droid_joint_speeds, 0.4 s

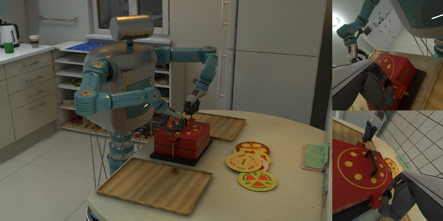R joints 85 59 -81 120 71 -55 18, 482 -171 905, 0 0 -100, 69 72 0, 10, tips 18 29 106, 18 64 108, 6 45 63. L joints 101 41 -100 109 111 -51 -41, 431 74 905, 0 0 -100, 15 99 0, 10, tips 17 -29 107, 18 -63 108, 6 -45 63. Torso joints 246. Base. Camera 1369 -1509 1614, -53 77 -35, 82 57 -1

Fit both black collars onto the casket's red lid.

[0.00, -0.02, -0.03, 0.09, -0.20, -0.09, 0.11, 1.00, 0.000, 0.000, 0.000, 0.000, 0.000, 0.000, 0.000, 0.000, 0.000, -0.03, -0.01, -0.01, -0.01, 0.00, 0.00, -0.01, 1.00, 0.000, 0.000, 0.000, 0.000, 0.000, 0.000, 0.000, 0.000, 0.000, 0.000, 0.000, 0.000, 0.000]
